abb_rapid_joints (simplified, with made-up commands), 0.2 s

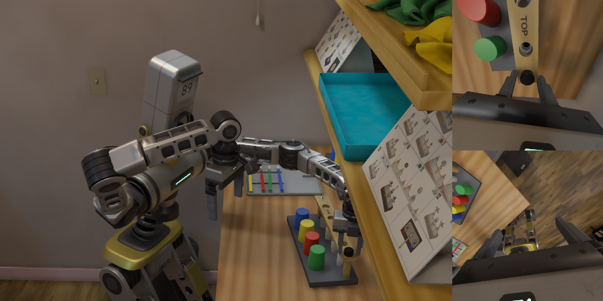R joints 153 33 -118 91 -40 101 -130, 367 -167 1230, 0 0 -100, 0 -100 0, 110. L joints 91 17 -86 49 -92 94 -39, 595 159 962, 0 -1 -100, 94 34 -1, 42. Torso joints 389. Base. Camera 936 -1092 1932, -47 76 -46, 85 52 -1
T_ROB_R: MoveAbsJ [152.8,33.5,-118.4,91.4,-40.4,101.3,-130.4], v10, fine, tool0;
T_ROB_R: g_MoveTo 110.0;
T_ROB_L: MoveAbsJ [91.3,17.5,-86.0,48.9,-91.5,94.1,-38.6], v10, fine, tool0;
T_ROB_L: g_MoveTo 41.7;
Set_torso [388.6];
Set_base [0.0,0.0,0.0];

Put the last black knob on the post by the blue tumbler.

T_ROB_L: MoveAbsJ [92.2,18.0,-85.7,49.0,-91.2,95.1,-39.0], v60, fine, tool0;
